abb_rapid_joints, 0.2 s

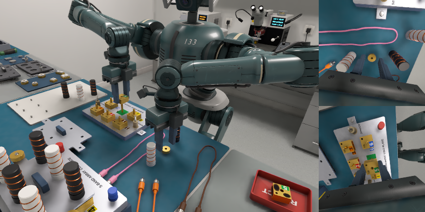R joints 115 22 -102 107 -68 82 -9, 383 -36 76, 0 0 -100, -100 -1 0, 35. L joints 113 48 -111 110 -77 82 138, 430 206 33, 0 0 -100, -99 17 0, 38. Torso joints 272. Base. Camera 823 506 430, -67 -56 -49, -65 76 3
T_ROB_R: MoveAbsJ [115.5,22.1,-101.9,107.2,-68.0,81.8,-9.4], vmax, fine, tool0;
T_ROB_R: g_MoveTo 35.5;
T_ROB_L: MoveAbsJ [113.1,48.2,-110.6,109.7,-76.6,82.3,138.2], vmax, fine, tool0;
T_ROB_L: g_MoveTo 37.9;
Set_torso [271.8];
Set_base [0.0,0.0,0.0];

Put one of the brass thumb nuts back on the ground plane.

T_ROB_R: MoveAbsJ [114.9,22.2,-102.3,107.5,-68.7,81.3,-9.3], vmax, fine, tool0;
T_ROB_R: g_MoveTo 0.0;
T_ROB_L: MoveAbsJ [111.7,48.5,-111.3,110.2,-78.1,80.8,138.4], vmax, fine, tool0;
